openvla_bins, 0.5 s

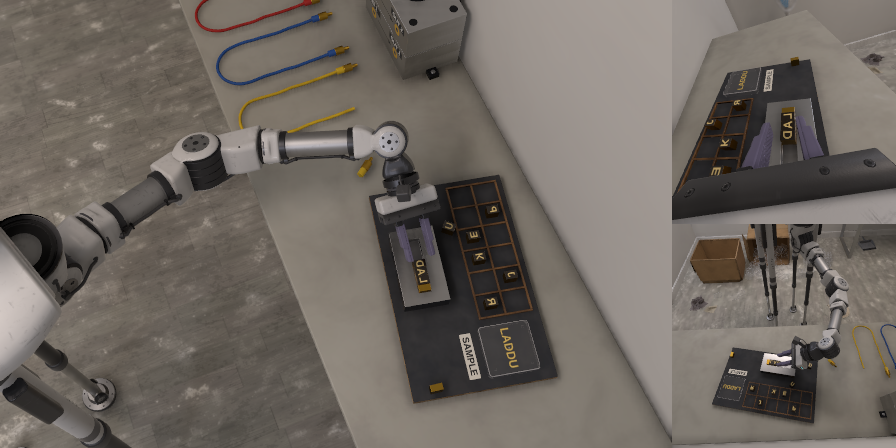R 160 54 1624, 26 95 18, -95 28 -12, 33. Camera 2444, -1 -41 -91

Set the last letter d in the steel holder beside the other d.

123 116 133 131 96 62 76
